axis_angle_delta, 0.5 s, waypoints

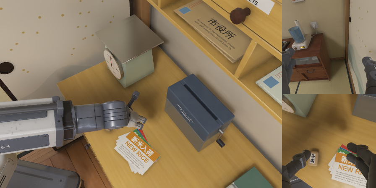R 367 -531 135, 49 0 -87, -28 -95 -16, 70, tips 0 -45 146, 12 43 147, -12 43 147. L 589 245 320, 70 -59 -39, -70 -68 -22, 126, tips 0 75 145, 12 -74 147, -12 -74 147. Camera -22 -661 879, 54 12 -83, 21 -98 -1

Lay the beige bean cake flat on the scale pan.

right position: 2.7 6.9 -5.5; rotation: -0.15 0.92 -0.35 19.4; gripper: 7.6; thumb: 0.0 -0.3 0.0; index: 0.0 0.3 0.0; middle: 0.0 0.3 0.0
left position: 0.0 0.0 0.0; rotation: -0.83 0.51 -0.23 0.1
